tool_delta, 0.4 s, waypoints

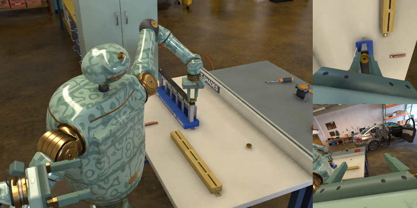R -196 548 574, 92 7 39, 39 -3 -92, 110. L 177 843 1467, -1 100 -1, -100 -1 -4, 25. Base. Camera 1025, -1 51 86, 100 2 0

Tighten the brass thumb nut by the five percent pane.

R501500503500500500500 L494493500501498561475 B500500500
